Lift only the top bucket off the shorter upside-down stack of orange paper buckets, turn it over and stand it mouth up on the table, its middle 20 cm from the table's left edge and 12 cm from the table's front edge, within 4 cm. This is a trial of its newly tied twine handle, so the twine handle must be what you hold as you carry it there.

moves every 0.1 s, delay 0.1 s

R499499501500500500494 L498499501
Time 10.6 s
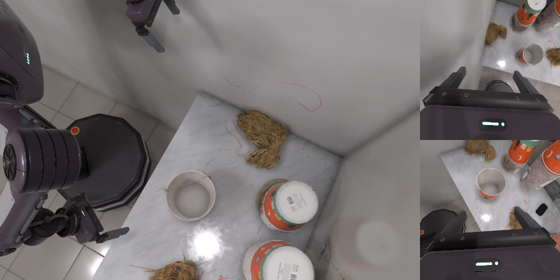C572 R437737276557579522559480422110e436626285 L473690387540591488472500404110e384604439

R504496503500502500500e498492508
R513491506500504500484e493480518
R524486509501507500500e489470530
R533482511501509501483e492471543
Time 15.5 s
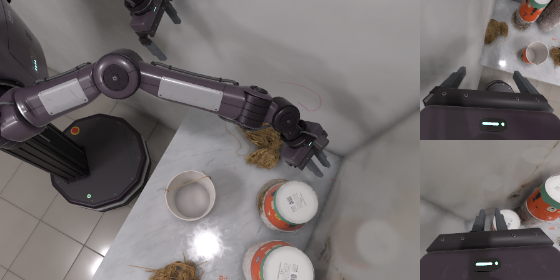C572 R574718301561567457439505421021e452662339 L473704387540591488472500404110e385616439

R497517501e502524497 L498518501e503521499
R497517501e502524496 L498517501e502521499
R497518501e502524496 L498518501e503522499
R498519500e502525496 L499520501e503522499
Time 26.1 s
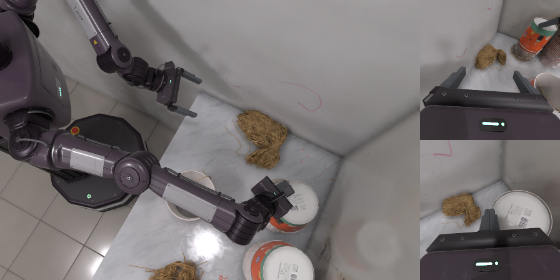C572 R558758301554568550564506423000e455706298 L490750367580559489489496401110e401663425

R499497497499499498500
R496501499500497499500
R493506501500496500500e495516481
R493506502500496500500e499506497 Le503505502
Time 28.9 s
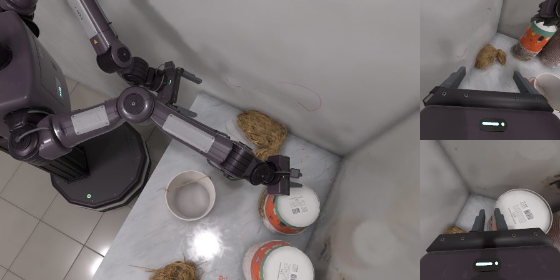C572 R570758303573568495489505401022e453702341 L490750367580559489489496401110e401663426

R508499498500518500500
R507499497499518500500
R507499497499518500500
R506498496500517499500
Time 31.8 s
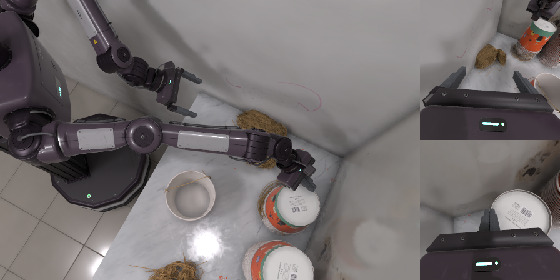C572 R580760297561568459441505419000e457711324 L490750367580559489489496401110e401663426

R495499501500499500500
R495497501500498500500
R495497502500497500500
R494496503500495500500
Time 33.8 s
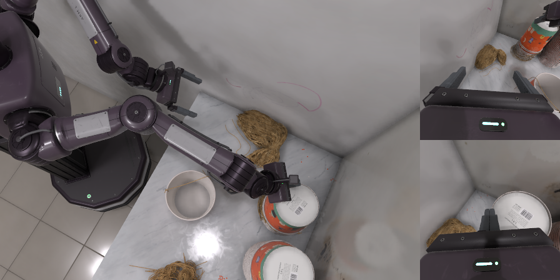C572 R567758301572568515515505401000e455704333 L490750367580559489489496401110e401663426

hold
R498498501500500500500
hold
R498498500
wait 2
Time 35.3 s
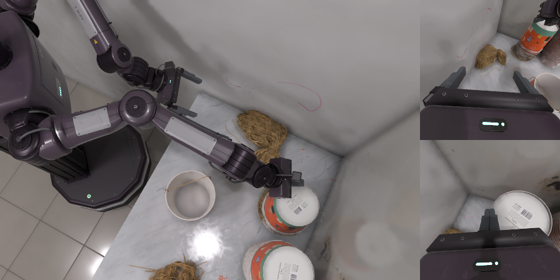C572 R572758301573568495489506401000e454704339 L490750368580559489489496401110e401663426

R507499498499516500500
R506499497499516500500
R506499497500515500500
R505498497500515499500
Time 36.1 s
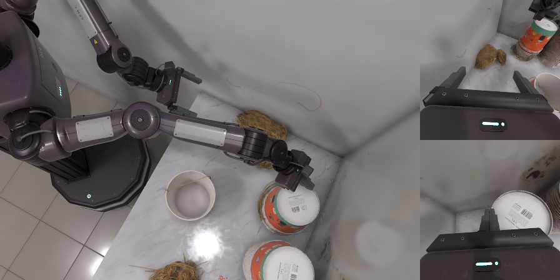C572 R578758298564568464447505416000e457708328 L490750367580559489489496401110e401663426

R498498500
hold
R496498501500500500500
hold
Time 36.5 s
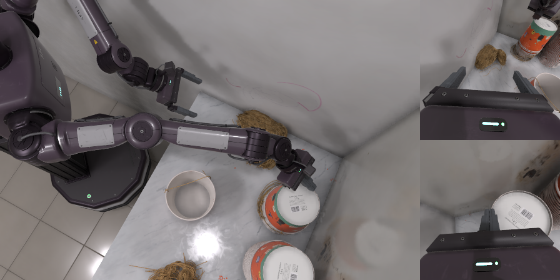C572 R579758297562568461443506418000e457709326 L490750367580559489489496401110e401663426

hold
hold
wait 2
R495498500
hold
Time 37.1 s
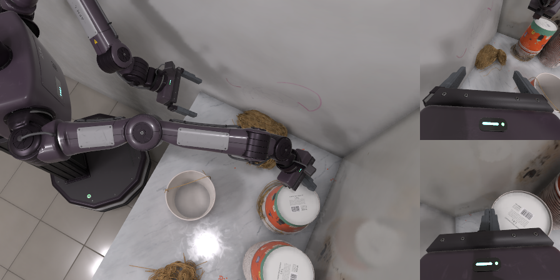C572 R579758297562568461443506418000e457709326 L490750367580559489489496401110e401663426

R495499501
hold
hold
hold
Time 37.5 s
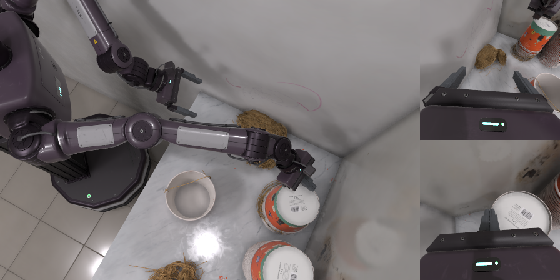C572 R579758297562568461443506418000e457709326 L490750367580559489489496401110e401663426

hold
hold
hold
hold
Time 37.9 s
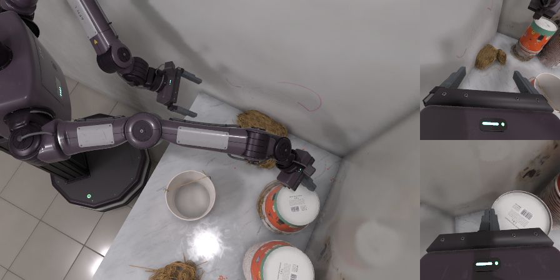C572 R579758297562568461443506418000e457709326 L490750367580559489489496401110e401663426

hold
hold
hold
R492499504499491500500
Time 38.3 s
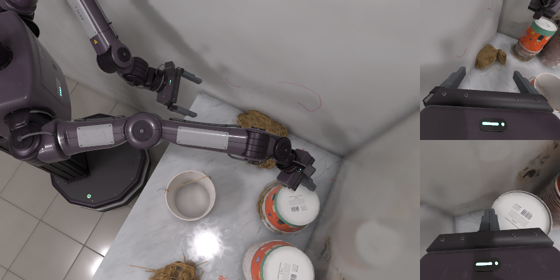C572 R579758297562568461443506418000e457709326 L490750367580559489489496401110e401663426

R488498506499484500500
R493494503500495500500
R502497497500511501500
R501499497500506500500
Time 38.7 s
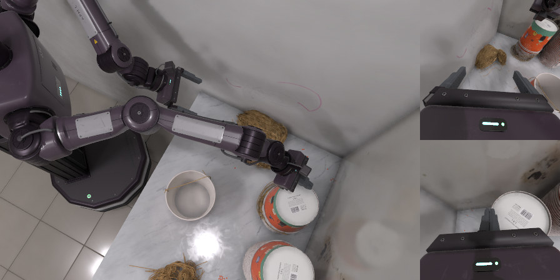C572 R578758299565568467450505414000e457708328 L490750368580559489489496401110e401663426

R493496501500490499500
R492494506500492500500e497495516
R499494501499508500500e504500479
R501496497e505505473
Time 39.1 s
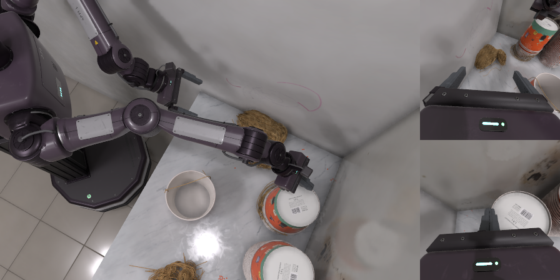C572 R577757299566568468452505413000e456707331 L490750368580559489489496401110e401663426

R495498499500495500500 L500500499
R492498503500490500500
R497495502500502499500
R502496499500511500500
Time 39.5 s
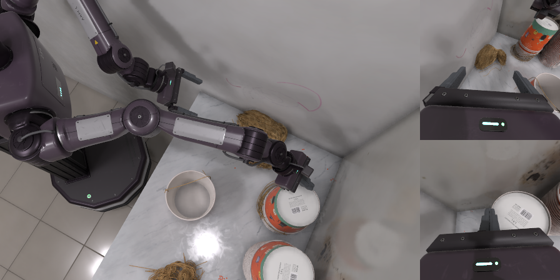C572 R577756298566568469453505412000e456707333 L491750367580559489489496401110e401663426

R498497499500502500500e501499489
R493496501500492499500e497496518
R494495504500497499500e499501504
R498495501499505500500e502504482
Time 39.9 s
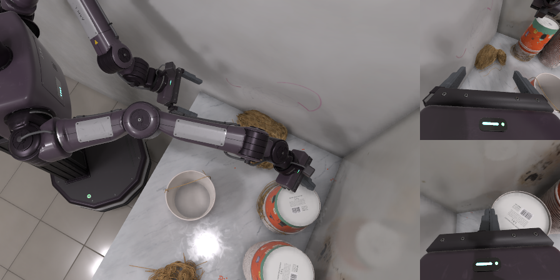C572 R577755298566568468452506413000e456706333 L491750367580559489489496401110e402663426

R500497498499505500500
hold
hold
R496498502
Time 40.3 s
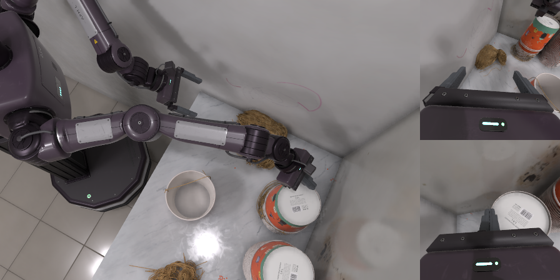C572 R578755297564568464447505415000e456706330 L491750367580559489489496401110e401663426

hold
hold
hold
hold
R497502500
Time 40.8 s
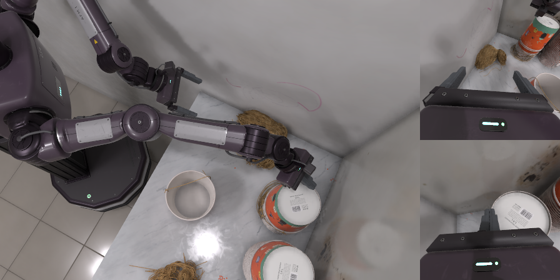C572 R578755298564568464447505415000e456706330 L490750367580559489489496401110e401663426

R497505500
R496507500
R496507501500499500500
R496505501
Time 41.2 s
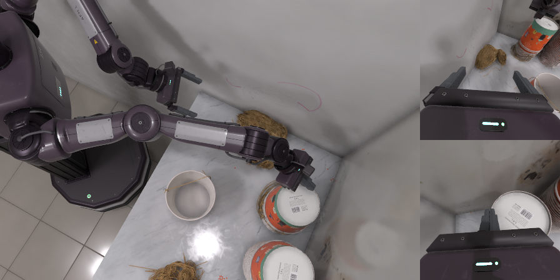C572 R578758298564568465448505415000e456708330 L490750367580559489489496401110e401663426

R496503501500499500500
R496502501500498500500
R495501502500497500500
R494500502500496500500
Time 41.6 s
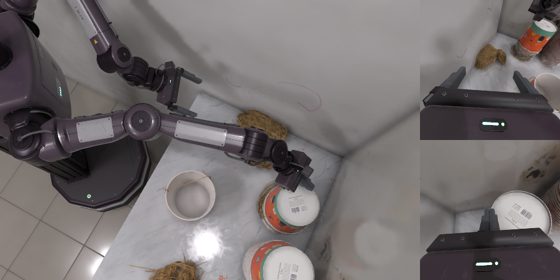C572 R578760298565568467450505413000e456708332 L490750367580559489489496401110e401663426

R494499503500494500500
R494498503500493500500
R493498504500492500500
R493498503500491500500
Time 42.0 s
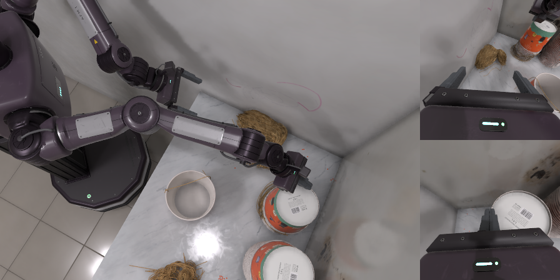C572 R576760299569568474460506409000e455708337 L490750367580559489489496401110e401663426

R493498503500491500500
R494498503500493500500
R495499503500495500500
hold
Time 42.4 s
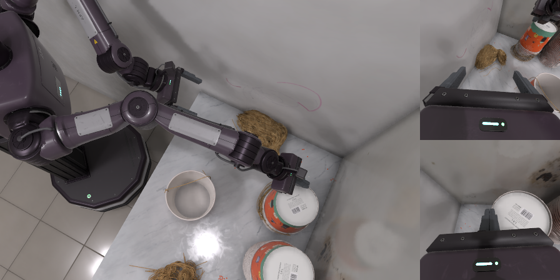C572 R575760300571568482470506405000e454707339 L490750367580559489489496401110e401663426

hold
R498499500
hold
hold
R497499501499498500500
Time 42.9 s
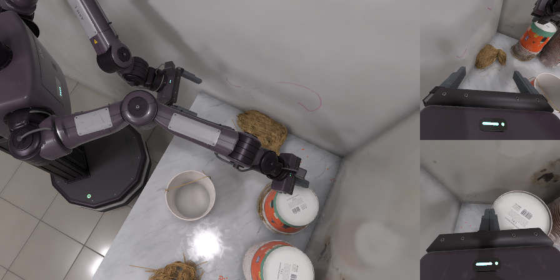C572 R575760300571568482471506405000e454707339 L490750368580559489489496401110e401663426

R496499501499496500500
R495499502500494500500
R494499502500493500500
R494499502500493500500
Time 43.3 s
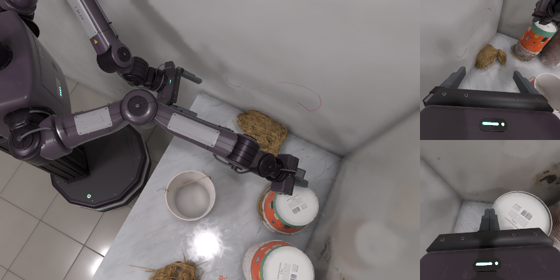C572 R573760300573568489480505402000e454707340 L490750367580559489489496401110e401663426

R495499502500494500500
R495499502500494500500
R495499502500493500500
R495499502500494500500
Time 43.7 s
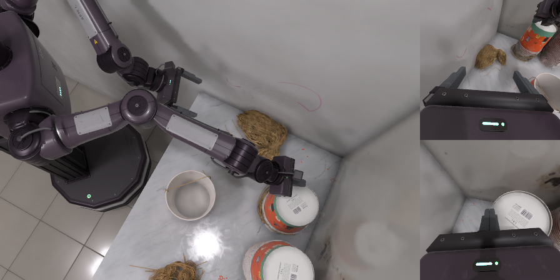C572 R572760301573568496490506401000e454706339 L490750367580559489489496401110e402663426

R496499501499496500500
R496499500499497500500
hold
R498499500
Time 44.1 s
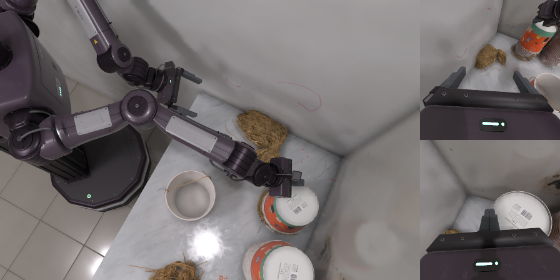C572 R571760301574568499493505400000e454706339 L490750368580559489489496401110e401663426

hold
R499499501501500500500
R499498500504500500500
R498497500507500500500
R498495500508500499500
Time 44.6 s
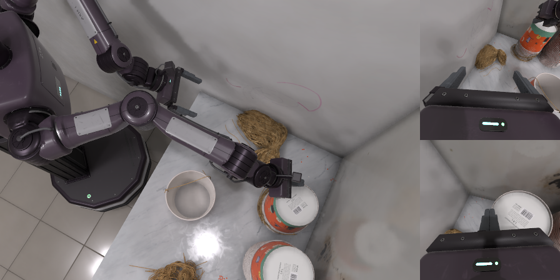C572 R571760301573568503493511401000e455706337 L490750367580559489489496401110e402663426

R498493501508500499500
R498492501508500499500
R498492501507500499500
hold
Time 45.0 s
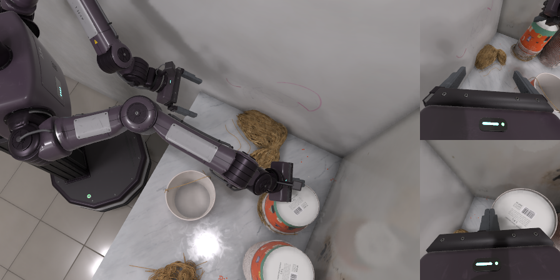C572 R571758301574567510493522403000e455703333 L490750367580559489489496401110e401663426

hold
hold
R498498500501500500500
hold
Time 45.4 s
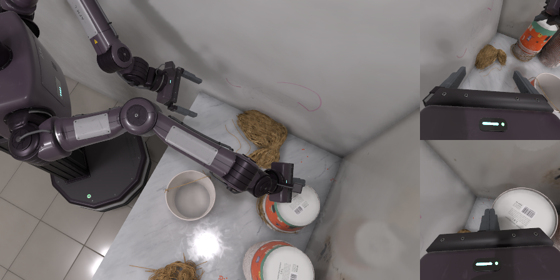C572 R571757301574566511493524403000e455703332 L490750368580559489489496401110e401663426

hold
hold
hold
R499499501
R500499501
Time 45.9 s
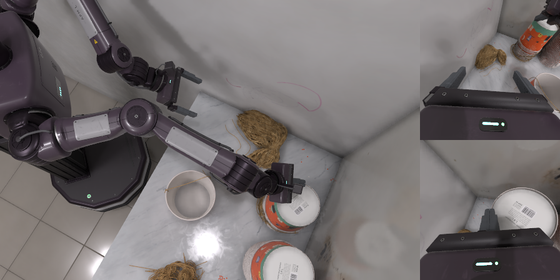C572 R571757301574566511493524403000e455703332 L490750368580559489489496401110e401663426

hold
hold
hold
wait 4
R498501501495500500500
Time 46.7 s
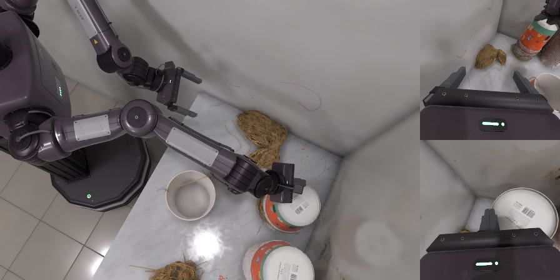C572 R572757301574566511493524403000e456703332 L490750367580559489489496401110e401663426

R498503501489500500500
R498504502488500500500
R499503502489501501500
R501502501493505501500
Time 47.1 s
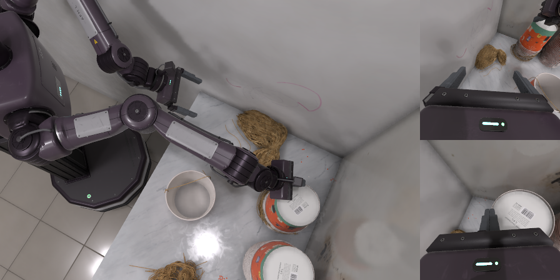C572 R572759301573568500492508401000e454706338 L490750368580559489489496401110e401663426

R503500499497509500500
R504499498499513500500
R505499498500515500500
R505499497500514499500
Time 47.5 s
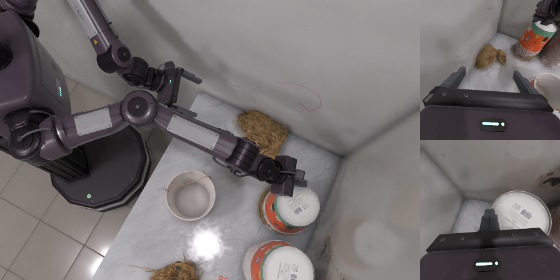C572 R574760300572568487477505403000e454707339 L490750367580559489489496401110e401663426

R504499497500513499500
R502499498500510500500
R500499498500506500500
R499499499
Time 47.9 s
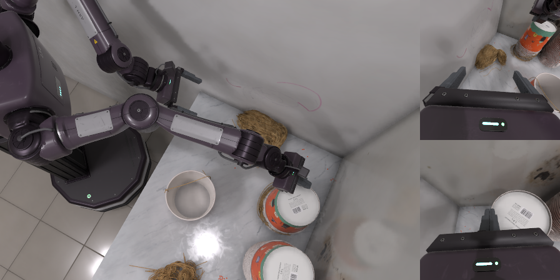C572 R577760299569568475461506408000e455708336 L490750368580559489489496401110e401663426

hold
hold
R498499500499501500500
R500499499499504500500
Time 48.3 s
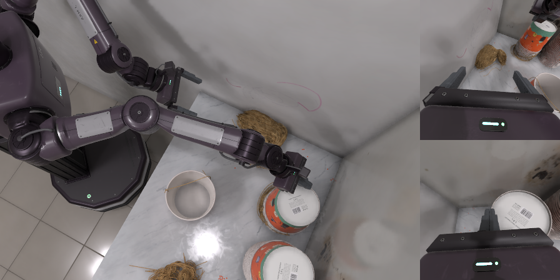C572 R577760299568568473459506409000e455708336 L490750367580559489489496401110e401663426

R501499498500507500500
R502499497500509500500
R501499497500509500500
R499499498500506500500
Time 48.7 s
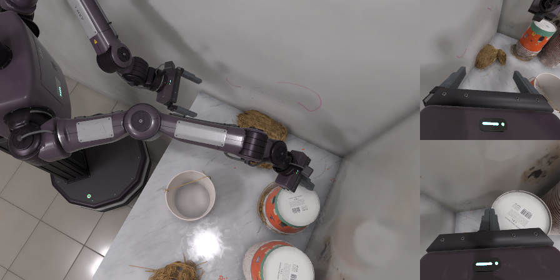C572 R579760298564568465448506415000e457709329 L490750367580559489489496401110e402663426

hold
R496499502500498500500
R494499503500495500518
hold
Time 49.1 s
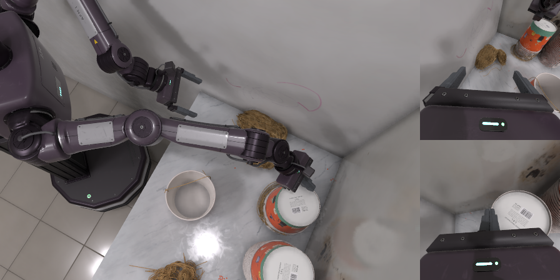C572 R579760298565568466449506414000e457709330 L490750367580559489489496401110e401663426

hold
hold
hold
hold
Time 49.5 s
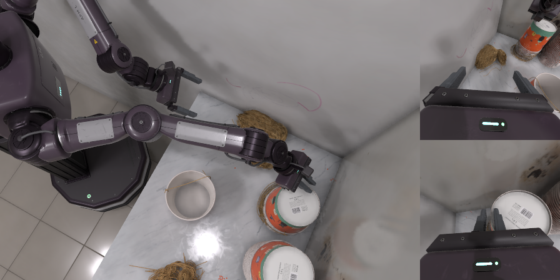C572 R578760298565568467450506414018e456709330 L490750367580559489489496401110e401663426

R496498501
R495492501
R493486502
R485481503499498500500
